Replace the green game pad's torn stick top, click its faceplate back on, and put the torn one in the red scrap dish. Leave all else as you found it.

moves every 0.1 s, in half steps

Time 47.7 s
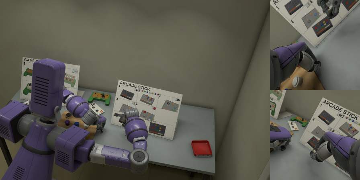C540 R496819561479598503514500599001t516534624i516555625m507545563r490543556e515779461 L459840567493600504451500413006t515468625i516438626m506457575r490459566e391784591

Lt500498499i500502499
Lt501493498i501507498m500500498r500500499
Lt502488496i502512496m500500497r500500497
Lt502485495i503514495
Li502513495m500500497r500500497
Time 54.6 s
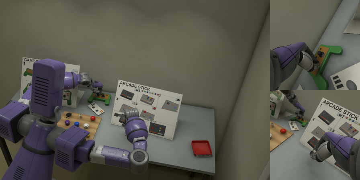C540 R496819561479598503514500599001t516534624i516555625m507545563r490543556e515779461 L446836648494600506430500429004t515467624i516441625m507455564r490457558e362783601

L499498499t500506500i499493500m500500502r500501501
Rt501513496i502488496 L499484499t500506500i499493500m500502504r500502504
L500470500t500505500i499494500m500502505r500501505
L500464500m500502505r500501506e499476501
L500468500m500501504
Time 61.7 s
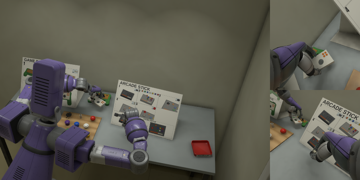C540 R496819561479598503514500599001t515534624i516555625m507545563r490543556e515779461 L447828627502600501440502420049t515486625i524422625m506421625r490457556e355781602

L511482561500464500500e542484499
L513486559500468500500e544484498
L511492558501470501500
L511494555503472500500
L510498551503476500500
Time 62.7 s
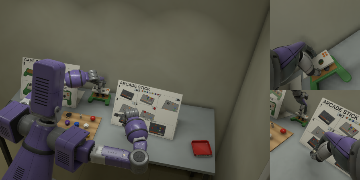C540 R496819561479598503514500599001t515534624i516555625m507545563r490543556e515779461 L452827652500600502477502403049t515486625i524422625m506421625r490456555e376779599

L502510513500494500500
L500506506
hold
hold
hold
L501502499501502499500
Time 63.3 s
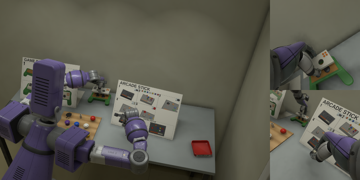C540 R496819561479598503514500599001t515534624i516555625m507545563r490543556e515779461 L452828653500600502480502402049t515486625i524422625m506421625r490456555e377780598

L500504497501504499500
L498506496
L498506493
L498506490
L498506490
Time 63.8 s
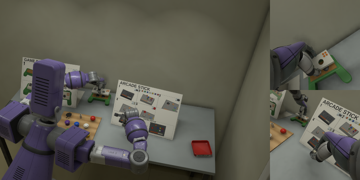C540 R496819561479598503514500599001t515534624i516555625m507545563r490543556e515779461 L452830652501600503478503402049t515486625i524422625m506421625r490456555e375781598

L497506492
L498506493497500500500
L500506492
L498506493500500500500
L498508496e494496500
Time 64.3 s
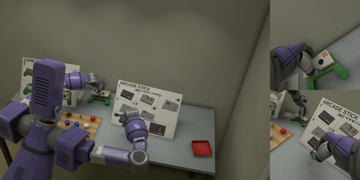C540 R496819561479598503514500599001t515534624i516555625m507545563r490543556e515779461 L452831650501600502478502402049t515486625i524422625m506421625r490456555e374782599

L499510499
L501510499
L500512500
L500508500
hold
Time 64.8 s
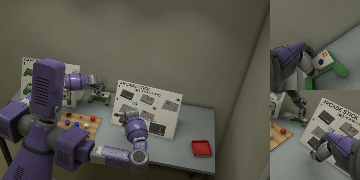C540 R496819561479598503514500599001t515534624i516555625m507545563r490543556e515779461 L452834649501600502478502402049t515486625i524422625m506421625r490456555e374782599

hold
hold
L500506500
L500512500
L500516500
L500514500
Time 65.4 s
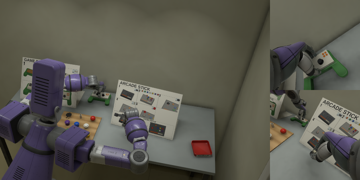C540 R496819561479598503514500599001t515534624i516555625m507545563r490543556e515779461 L452836649501600502478502402049t515486625i524422625m506421625r490456555e374783599

L500514500
L500518500
L500524500
L500530500
L500530500t506456485m499521494
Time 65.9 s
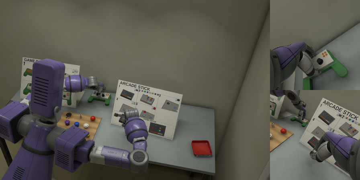C540 R496818560479598503514500599001t515534624i516555625m507545563r490543556e515779461 L452837649502600502479503402049t514486624i524422625m506422625r490456555e374784598

R502502504 Lt505455485m499522493
L500518500
L500508500
L500500500
L500494500
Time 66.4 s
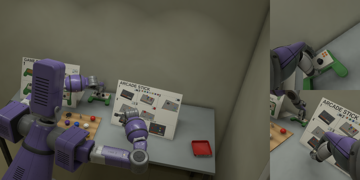C540 R496819561479598503514500599001t515534624i516555625m507545563r490543556e515779461 L452837649501600502478502402049t514486624i524422625m506422625r490456555e374784599

L500494500
Rt503513496i502488495
hold
hold
hold
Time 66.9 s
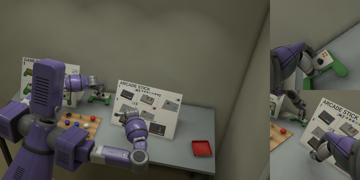C540 R496819561479598503514500599001t517534624i516555625m507545563r490543556e515779461 L452836649501600502478502402049t515486624i524422625m506422625r490456555e374784599

R500484500 L500502500t502476496i499512499m500511498
R500466500 L500506500t499500500i500501500m500501500
R499456499 Lt500501500i500499500m500499500
R499458499 Lt500501500i500498500m500499500
R500462500t500513496 Lt500501500i500498500m500498500
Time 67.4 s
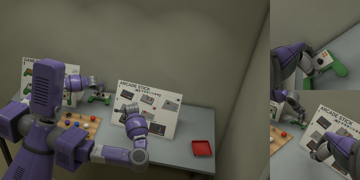C540 R496809561479598503514500599001t517534624i516555625m507545563r490543556e515778462 L452837649501600502478502402054t515489624i524419625m506420625r490456555e374784598

R501466501 L501498499t500502500i500498500m500498500
R501474501 L500484500t500508500i500492500m500491500r500502504
R500480500 L500466500t500511500i500487500m500487500r500501505
R500488500 L499450499t500508500i500490500m500490500r500501505e497470503
L501438496t500503500i500497500m500496500r500501506e496462502
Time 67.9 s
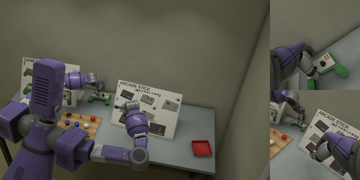C540 R496804561479598503514500599001t516534624i516555625m507545563r490543556e515777464 L452829649501600502478502402077t514499624i524407626m506407625r490458561e374781599

L501424493m500501500e501460501
L503412489r500502504e499456499
L501402484t501499500r500501502e500448497
L502398483
L504394482r500500501
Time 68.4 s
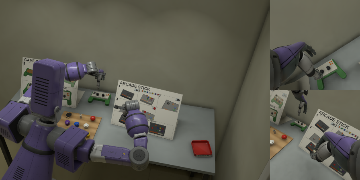C540 R496804561479598503514500599001t516534624i516555625m507545563r490543556e515777464 L452804645501600502478502402074t515498624i524409626m506409625r490460565e374769598

L504396482
L504404482
L502408483
L502416486e512454481
L502424486e518454481
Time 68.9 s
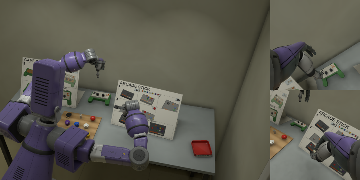C540 R496804561479598503514500599001t516534624i516555625m507545563r490543556e515777464 L453779641501600502478502402074t515498624i524409626m506409625r490460566e378756595

L501434487e515460481
L503444489
L501450490
L503458491
L501476496
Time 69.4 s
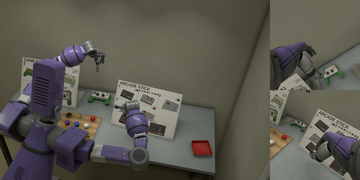C540 R496804561479598503514500599001t516534624i516555625m507545563r490543556e515777464 L454765638501600502478502402074t515498624i524409626m506409625r490460566e381747590

hold
hold
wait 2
B503498497
B510494487
B520487473
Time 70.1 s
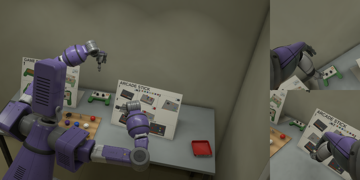C540 R498804560479598504516500599001t516534624i516555625m507545563r490543556e517777463 L457765638501600502477502403074t515498624i524409626m506409625r490460566e385747591

B531480459
B540473449
B547468439
B550466434
B552464431
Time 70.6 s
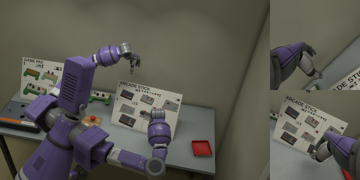C540 R540804546480598508537500593001t516534624i516555625m507545563r490543556e534777449 L517765631501600501456502410074t515498624i524409626m506409625r490460566e430747600

B552464431
B549466434
R499500499 B545469440
B539473449
B530480460
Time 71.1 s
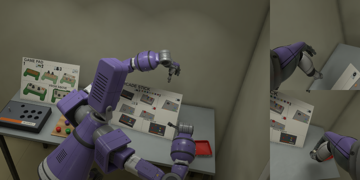C540 R577804522482598512557500582001t516534624i516555625m507545563r490543556e550777428 L574766610501600501437502422074t515498624i524409626m506409625r490460566e484747599

B519487474
B509494487
hold
hold
hold
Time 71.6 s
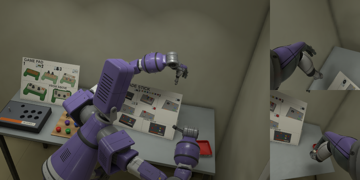C540 R581804518483598513559500580001t516534624i516555625m507545563r490543556e553777423 L581765606502600501435502424074t515498624i524409626m506409625r490460566e495747597

hold
hold
hold
hold
R513514507500504500500
R530530515500510500500
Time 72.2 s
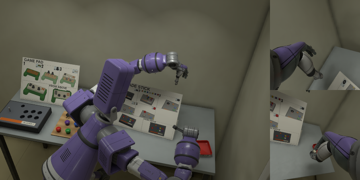C540 R583805518483598513560500580001t516534624i516555625m507545563r490543556e553777424 L581765606502600501435502424074t515498624i524409626m506409625r490460566e495747597

R544540523500512500500
R556544528500514500500
R566548532500514500500
R572550535500514497500
R566544532500514497500
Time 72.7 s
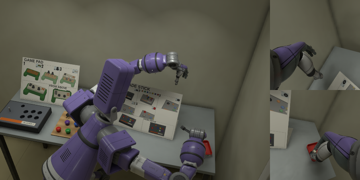C540 R596816525484598514569501573001t516534624i516555625m507545563r490543556e559782433 L581765606502600501435502424074t515498624i524409626m506409625r490460566e495747597

R560540530500512500500
R556536528500510500500
R550532526500508497500
R540528519500506497500e512504528
R533524515
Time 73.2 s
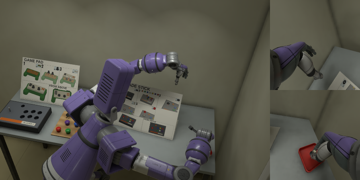C540 R611826533485598515575501566001t516534624i516555625m507545563r490543556e564785444 L581765606502600501435502424074t515498624i524409626m506409625r490460566e495747597

R523520511501504499500t500513496
R514518508
R509512503
R503504500
hold
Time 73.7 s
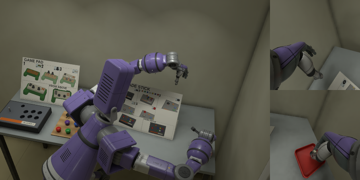C540 R616830535486598516576500565001t515534624i516556625m507545563r490543556e565786446 L581765606502600501435502424074t515498624i524409626m506409625r490460566e495747597

hold
R500510500
R500524500
R500532500
R500534500
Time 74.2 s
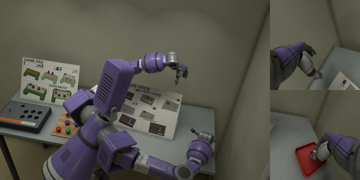C540 R616834535486598516576500565001t515534624i516556625m507545563r490543556e565788446 L581765606502600501435502424074t515498624i524409626m506409625r490460566e495747597

R500534500
R500528500
R500522500
R500514500
R500508500
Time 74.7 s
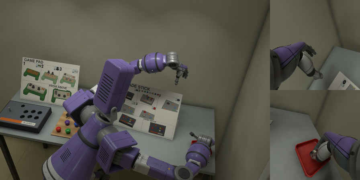C540 R616841535486598516576500565001t515534624i516556625m507545563r490543556e565790447 L581765606502600501435502424074t515498624i524409626m506409625r490460566e495747597

hold
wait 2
R500498500t501506498i501494498
Rt499500500i500499500
R500496500t500499500i500501500
Rt500498500i500502500
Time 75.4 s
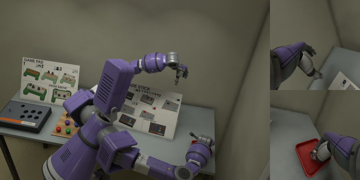C540 R616841535486598516576500565002t515533624i516556626m507545563r490543556e565790447 L581765606502600501435502424074t515498624i524409626m506409625r490460566e495747597

R500496500i500502500
R500496500t500497500i499503500
R500490500t500491500i499512499m500499504r500499504
R500482500t500486501i499516500r500498506
R500466500t500482500i499519500m500499508r500497507
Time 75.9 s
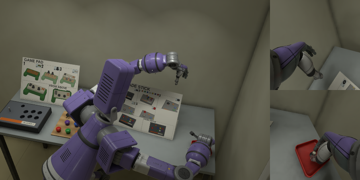C540 R616839535486598516576500565016t515525624i515567625m507544566r490542559e565790447 L581765606502600501435502424074t515498624i524409626m506409625r490460566e495747597

R500452500t500486500i500515500r500499505
R500442500t500492500i500509500m500500506r500499504
R500438500m500500504
R500444500
R500452500
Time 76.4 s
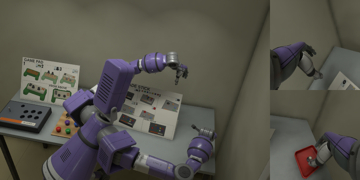C540 R616824535487598516576500565037t515511624i515582625m507543574r490540566e566785447 L581765606502600501435502424074t515498624i524409626m506409625r490460566e495747597

R500466500
R500478500
R500488500
hold
hold
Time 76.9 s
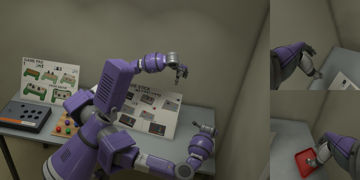C540 R616819535486598516576500565037t515511624i515582625m507543574r490540566e566783447 L581765606502600501435502424074t515498624i524409626m506409625r490460566e495747597

hold
hold
hold
hold
hold
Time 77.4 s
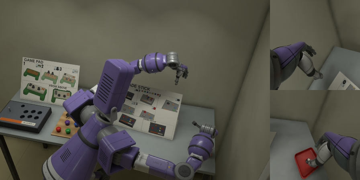C540 R616819535486598516576500565037t515511624i515582625m507543574r490540566e566783447 L581765606502600501435502424074t515498624i524409626m506409625r490460566e495747597

hold
hold
hold
hold
hold
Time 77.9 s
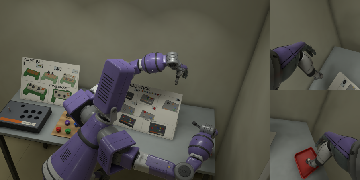C540 R616819534486598516576500565037t515511624i515582625m507543574r490540566e566783447 L581765606502600501435502424074t515498624i524409626m506409625r490460566e495747597

done
